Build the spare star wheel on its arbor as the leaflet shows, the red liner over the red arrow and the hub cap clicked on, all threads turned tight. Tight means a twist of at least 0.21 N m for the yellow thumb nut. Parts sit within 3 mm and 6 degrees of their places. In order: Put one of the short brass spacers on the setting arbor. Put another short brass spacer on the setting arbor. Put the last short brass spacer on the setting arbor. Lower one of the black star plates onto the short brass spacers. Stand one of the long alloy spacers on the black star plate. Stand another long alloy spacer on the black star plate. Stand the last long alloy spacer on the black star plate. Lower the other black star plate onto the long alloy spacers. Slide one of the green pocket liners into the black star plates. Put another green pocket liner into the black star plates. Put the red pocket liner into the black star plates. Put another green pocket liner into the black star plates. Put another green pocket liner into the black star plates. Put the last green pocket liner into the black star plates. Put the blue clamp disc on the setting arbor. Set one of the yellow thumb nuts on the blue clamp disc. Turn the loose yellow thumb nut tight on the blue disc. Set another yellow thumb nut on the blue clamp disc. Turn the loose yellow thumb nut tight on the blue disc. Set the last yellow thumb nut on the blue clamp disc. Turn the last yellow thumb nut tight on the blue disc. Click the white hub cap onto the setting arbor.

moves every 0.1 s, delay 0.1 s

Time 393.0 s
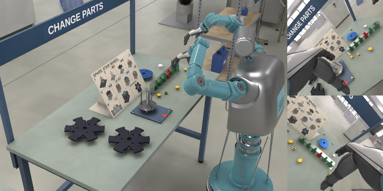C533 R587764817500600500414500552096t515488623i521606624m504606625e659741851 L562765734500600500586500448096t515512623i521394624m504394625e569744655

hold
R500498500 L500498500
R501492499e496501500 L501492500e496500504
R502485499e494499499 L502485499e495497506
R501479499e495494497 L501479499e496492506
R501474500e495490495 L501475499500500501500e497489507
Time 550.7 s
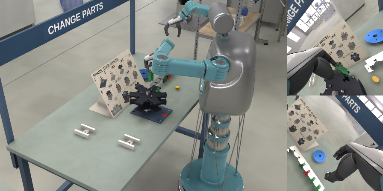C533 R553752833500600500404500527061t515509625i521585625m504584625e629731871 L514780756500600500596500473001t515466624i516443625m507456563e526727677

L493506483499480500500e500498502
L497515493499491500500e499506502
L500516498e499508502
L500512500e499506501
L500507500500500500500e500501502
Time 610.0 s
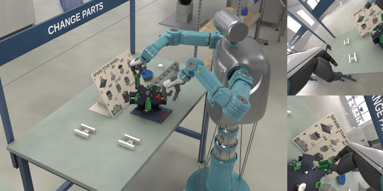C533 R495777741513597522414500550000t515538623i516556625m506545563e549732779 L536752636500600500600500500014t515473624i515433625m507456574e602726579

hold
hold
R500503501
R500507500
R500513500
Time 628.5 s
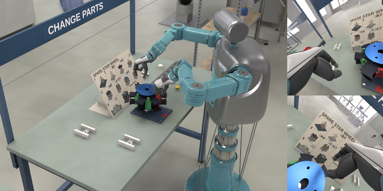C533 R498783754496599489409501541022t515521625i515571626m507544574e561736812 L526778688492597525596501528005t516468624i515439625m506456575e560729610

R498502514483463502500t500506500i500494500 L492523544511488505500
R503521495483463500500t500505498i501492498 L492523544510488505500e483523546
R506533482483464498500t500501500i500497500 L492523543510488505500e487521546
R506532479485471498500t500502499i500497499 L493519535508490505500
R504524483489479498500t501510498i502491497m500500498 L495513525506493504500
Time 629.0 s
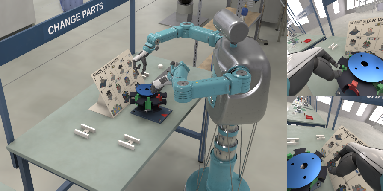C533 R499786758512591461403501475006t515530624i516559625m507544574e575743827 L521790712478589539587500549005t516468624i515439625m506456575e550740634

R503513490495488499500t500502500i500502500m500500501 L498506513503496502500
Rt500503499i500497499m499500500
Rt499496502i498506502m500500501
Ri499504501
hold
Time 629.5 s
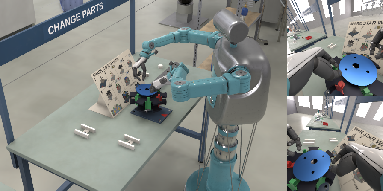C533 R500793753521587455410500456001t516534623i516557624m506544574e572749824 L519793719472586542584501555005t516468624i515439625m506456575e549745641

hold
R500501501
hold
hold
hold
R500503500 L500503500
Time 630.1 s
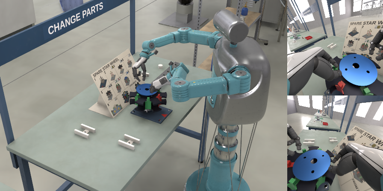C533 R500793753521587455410500456006t515532625i515561625m507544574e572749824 L519793719472586542584501555005t516468624i515439625m506456575e549745641

R501506500499500500500 L501507500500499501500
R501510500499501502500 L502512500499498502500
R501513500499501503500 L502515501498498502500
R501512500499501502500 L501513500498498502500
R500508500 L501509500
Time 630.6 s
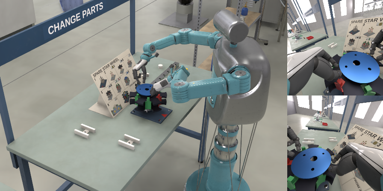C533 R501798753519587454410497457006t515532625i515561625m507544574e574751825 L520798719469586540582504557005t516468624i515439625m506456575e549747643

L501504500500499501500
R500501500
L500500500
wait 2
R501500499 L499500501
R502500498 L498500503
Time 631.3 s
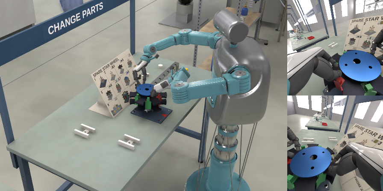C533 R501799753518587454410496458006t515532625i515561625m507544574e574752825 L520800719468586539582505557005t516468624i515439625m506456575e550749644

R502500497 L498500504
R502500496 L498500504
R502500496 L498500504
R503500495 L498500504
R502501495499499500500t502500499 Lt501501501
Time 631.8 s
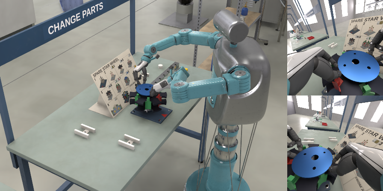C533 R501799752518587454409496458006t514532625i515562625m507544574e574752825 L519800720468586539582505558005t514468624i515438625m506456575e550749645

R502501496499499500500
R502500496 L499498503t502498500i501503500m500500499
R503498495i500499500 L499497503t502493498i501507498m500500497
R504498493t502502500i500497500 L500496500500501500500
R507500491498500499500t502507499i501492498m500500498 L501496498499501500500t502496499i501506498m500500497
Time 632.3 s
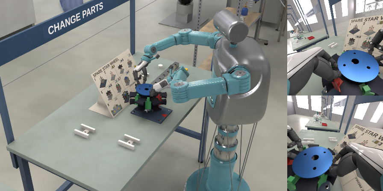C533 R501798752517587453409496458006t514532624i515562625m507544574e574752825 L519800720468587538581505558005t513467624i515438626m507456574e550749646

R508501489t503512497i502487496m500500497 L502496496499501500500t502499500i501503499m500500497
R508502488498500499500t503510497i502489496m500500497 L502497496499502500500t502498500i501504499m500500497
R505501489498499499500t502505499i501494498m500500497 L502498497m500500497
R505501491t502499501i500500501m500500497 L501498499500501500500t503498500m500500497
R504501493499499499500t502497501i500502501m500500497 Lt503499500i500502500
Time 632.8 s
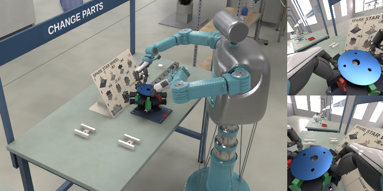C533 R503798749517586451409495459000t514540622i517555623m507544570e575753825 L521799717469588536582505557001t512464623i516441624m507456569e550748643

Rt502496501i500503501m500500497 L499498503t503501500i500501500
Rt502496501m500500499 Lm500500501
Rt501496502i499503501m500500501 Lt503502501i500501500m500500502
Rt502496502i500503501m499500502 Li500499500m500500503
R502501497t502496501m499500503 L500499502t503502501m500500503
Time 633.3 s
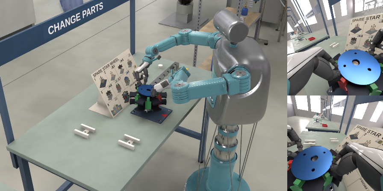C533 R503799748518585451409495459000t513537623i516557624m507544568e575753825 L521799717469588536582505557002t512465623i516440625m507456568e550748643

R501499498i500502501 L501498500
R500493500m500500502 L502492498m499500502
R499487502i500501500m500500502 L502485497
R499484503 L501484497m500500502
R499487503t500498501i499502500m500500502 L501487498t501502500i500499500m500500502
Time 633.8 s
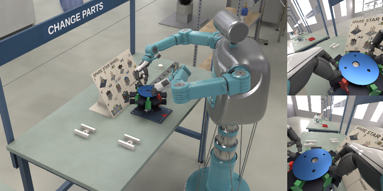C533 R503796748518585451409496458003t515534624i516560625m506544571e574752825 L521796716469588537582505556004t515466624i516439625m506456572e550747641

R499492501m500500502 L501492499m500500502
Rm500500502 Lt500501500
L500500500
hold
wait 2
R507503507502500501500t500495500i500505500 L501494491498503498500e501490490
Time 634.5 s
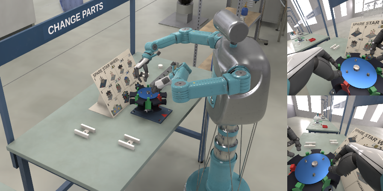C533 R503792749518585451409496458006t515532625i515562625m506544574e574751826 L522792715469588537582505556006t515468624i516438625m506456574e549745640

R515506515505499502500t500490500i500510500 L502488481496506497500e503484478
R524509525509499503500t500488500i500512500 L503480469493510495500e507479464
R530512532511498504500 L503476461491513494500e511474455
R534514535512498505500 L503473457491514494500e517472451
R534517534511498504500 L505473456491513494500
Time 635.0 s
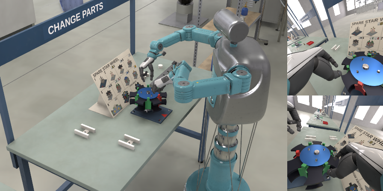C533 R512796759515591461410496457023t515521625i515574625m506544574e583748833 L523785703480593532590505544006t515468624i516438625m506456574e552736627

R531524528509498504500 L506472455492511496500
R527535520509499503500 L507475455493508497500
R521543509513498505500 L507476455494506497500
R516546499518497507500 L507477454495505498500e535489461
R511539494517498507500 L508477453496505498500e540490462
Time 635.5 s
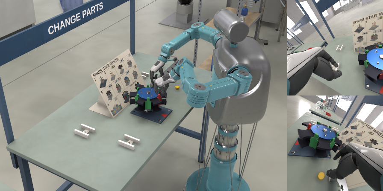C533 R527812773508598481411498454026t515519625i515575625m506544574e597748840 L527771679491597521596503527006t515468624i516438625m506456574e566727603

R506527496513499506500 L508477453496505498500
R503514498507499504500 L508477454496504498500
L508477455496504499500
L509478455495506498500
L509480455492509498500
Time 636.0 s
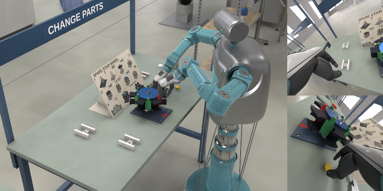C533 R530824771500600500413500451026t515519625i515575625m506544574e595753838 L531759654495599515598502518006t515468624i516438625m506456574e588725585

L509485461490512498500
L509492471489513498500
L506496484492508498500
hold
hold
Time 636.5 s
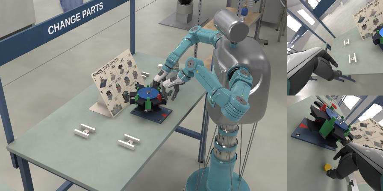C533 R530824771500600500413500451026t515519625i515575625m506544574e594753838 L536752636500600501600500500006t515468624i516438625m506456574e601726579

hold
hold
hold
R500504500
R500509500
R500515500
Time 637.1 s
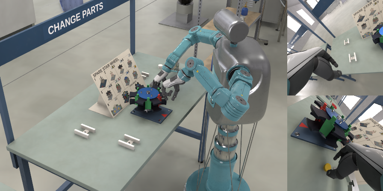C533 R530825771500600500413500451026t515519625i515575625m506544574e594753838 L536752636500600500600500500006t515468624i516438625m506456574e601726579

R500519500501500500500
R500517500
R500511500500500500500
R500505501
hold
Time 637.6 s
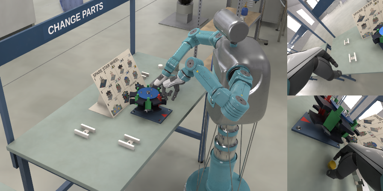C533 R530833772500600500413500451026t515519625i515575625m506544574e593757836 L536752636500600500600500500006t515468624i516438625m506456574e601726579

R500500500
hold
Rt501505500i500497500
Rt501508500i500495500
Rt500507500i500495500
Rt500506500i500495500
Rt500505500i500495500
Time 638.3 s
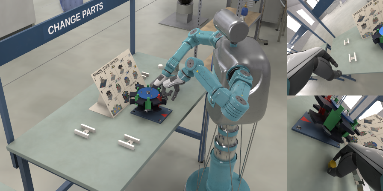C533 R530833772500600500413500451016t515526625i515570626m506544574e594757836 L536752636500600500600500500006t515468624i516438625m506456574e601726579

Rt500505500i500495500
Rt500501499i500499499
Rt501509497i501491497m500500499
Rt501518494i502482495m500500497
Rt502524492i503477493
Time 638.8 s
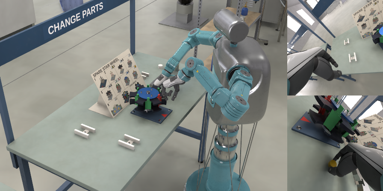C533 R530833772500600500413500451011t516529624i516567625m506544574e594757836 L536752636500600500600500500006t515468624i516438625m506456574e601726579

Rm500500497
Rm500500497
Rm500500497
Rm500500497
hold
Rm500500497
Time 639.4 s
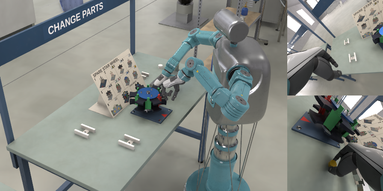C533 R530833772500600500413500451010t515530624i515566625m506544568e594757836 L536752636500600500600500500006t515468624i516438625m506456574e601726579

R500498500
R500489500m500500497
R500476500500499500500
R498463502500495500500
R495454502500490500500m500501498
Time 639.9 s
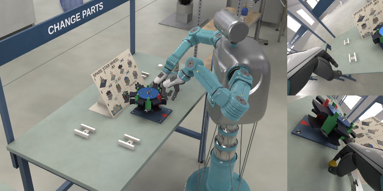C533 R530826772500600500414500450010t515530624i515566625m506544564e594755837 L536752636500600500600500500006t515468624i516438625m506456574e601726579

R492450504500486499500
R491450505500483499500e499476504
R490450505500482500500
R490450504500481500500
R490452503500481500500
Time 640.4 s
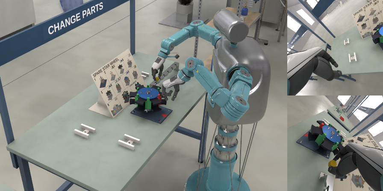C533 R525797774500600500433500426011t515530624i515566625m506545562e594742840 L536752636500600500600500500006t515468624i516438625m506456574e601726579

R490455499500480500500
R488464490500479499500
R485473480500477499500
R482485468500476500500
R482494460500475500500e455499466
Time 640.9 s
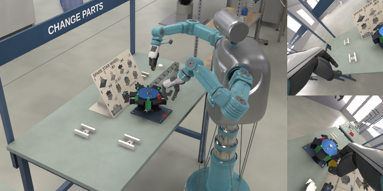C533 R519780769500600500463500407011t515530624i515566625m506545562e585739835 L536752636500600500600500500006t515468624i516438625m506456574e601726579

R484502456500476500500e458501463
R488507456500479500500e464504463
R499516458500487501500e476507472
R508524463500494501500
R511527474
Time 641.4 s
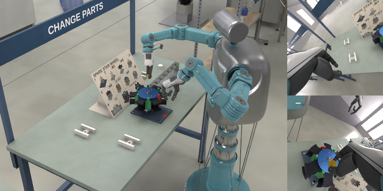C533 R514784746500600500498500400011t515530624i515566625m506545562e565741817 L536752636500600500600500500006t515468624i516438625m506456574e601727579

R507526485500499500500
R503520493
R501513498
R501507500
hold
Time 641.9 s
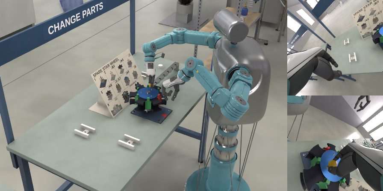C533 R516795740500600500499500400011t515530624i515566625m506545562e563746814 L536752636500600500600500500006t515468624i516438625m506456574e601727579

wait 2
R500501501
R500502503
R500503503
R500503501
R500504500
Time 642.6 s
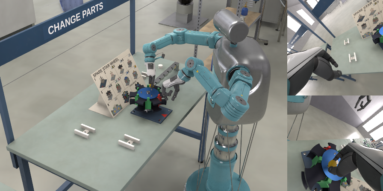C533 R517796741500600500499500400011t515530624i515566625m506545562e564747815 L536752636500600500600500500006t515468624i516438625m506456574e601727579

R500505500
R500505500
R500504500
R500503500
hold
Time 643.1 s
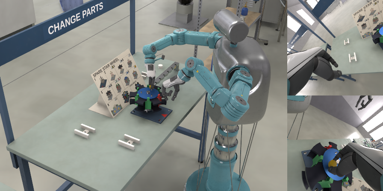C533 R517798741500600500499500400010t515530624i515566625m506545562e564748815 L536752636500600500600500500006t515468624i516438625m506456574e601727579

hold
R501501501500519500500
R501501501500537500500e514490520
R501501501499544500500
R501501501500544500500e509497511
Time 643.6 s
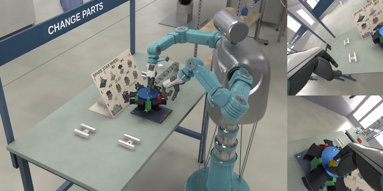C533 R517798741500600500466500406010t515531624i515567625m506545562e567747819 L536752636500600500600500500006t515468624i516438625m506456574e601726579

R501501501500543500500
R501501500500545500500
R501501500500547500500
R501501500500551500500 L500500500
R501501500500554500500
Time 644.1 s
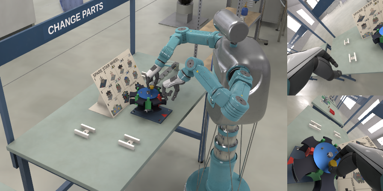C533 R517798741500600500408500460010t515531624i515567625m506545562e568747820 L536752636500600500600500500006t515468624i516438625m506456574e601727579

R501501500500555500500e476509461
R501501500501555500500t502519494i503479493
R500500500501540500500t501509498i501490498
R500499501501518500500t499500500i500501500
Rt500499500
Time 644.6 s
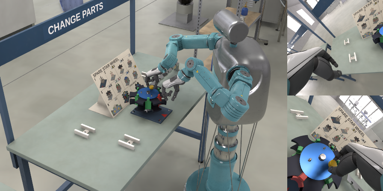C533 R517798740500600500409500542011t515530624i515567626m506545562e558753802 L536752635500600500600500500006t515468624i516438625m506456574e601727579

R500500501501501500500t500499500i500502500
Rt500499500i500502500
Rt500497500i500504500
Rt500488500i500508500m500499505
Rt500483500i500513500m500498507
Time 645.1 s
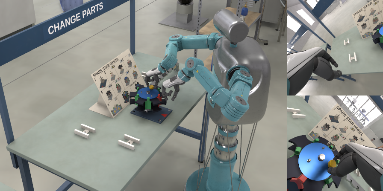C533 R517798741500600501410500544017t515526625i515572626m506545562e557753801 L536752636500600500600500500006t515468624i516438625m506456574e601727579

Rt500483500i500515500m500499509
Ri500509500m500500506
Rm500500504
Rm500500502
Rm500500502
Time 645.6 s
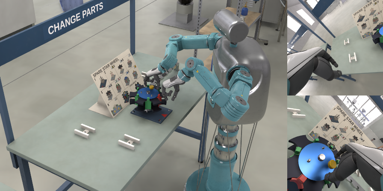C533 R517798741500600501410500543043t515507625i515586626m506543573e557753801 L536752636500600500600500500006t515468624i516438625m506456574e601727579

R500499500501500503500
R500498499502500507500
R499496500504499510500
R496495502506500512500
R493496503505500510500
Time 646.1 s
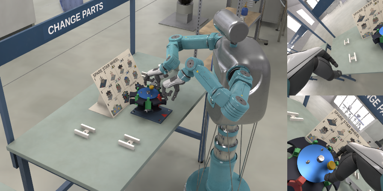C533 R516797741489599505410488543043t515507625i515586626m506543574e557753800 L536752636500600500600500500006t515468624i516438625m506456574e601727579

R492499504
R488500501500498501500e499495501
R483500496500496500500e498494499
R482500495500494500500e499495499
R482500498500494500500
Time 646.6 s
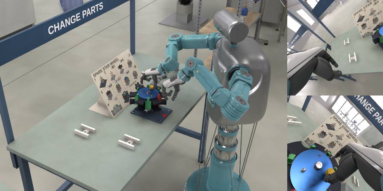C533 R510796741483598507410481538047t514503624i515586626m506543574e556751799 L536752636500600500600500500006t515468624i516438625m506456574e601727579

R485500504500494501500t501506500
R488500508500494501500t500508500
R493501511500494500500t497509500
R497501513500493500500t495509500
R502501513500493500500t492506500
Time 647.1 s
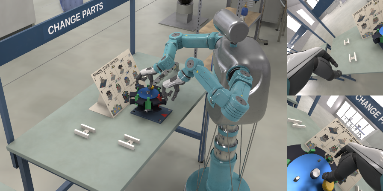C533 R504796742482598505406481529041t523509624i515586626m506543574e557750802 L536752635500600500600500500006t515468624i516438625m506456574e601726579

R506501511500493500500t491501500
R510502506500493499500t491496500
R512502501501493499500t492493499
R513502496501493500500t495490499
R512502492500493500500t498488500
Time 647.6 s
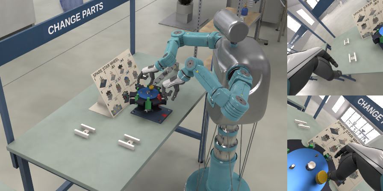C533 R507796746481598503403481518034t510516624i515586626m506543574e561749810 L536752636500600500600500500006t515468624i516438625m506456574e601726579

R509502488499493499500t502488500
R505501485500493499500t505489500
R500501484500493500500t508492501
R496501485499494500500t510497501e496497495
R491500488499494500500t512502502
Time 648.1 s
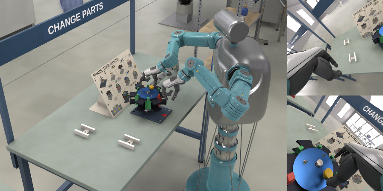C533 R509796740481598501402481505051t506499623i515586626m506543574e561749810 L536752636500600500600500500006t515468624i516438625m506456574e601726579

R488500492499494501500t512506501
R486501498500494501500t509510501
R487501504500494501500t504513501
R491500508500494501500t499512501
R495500510500494500500t497511500
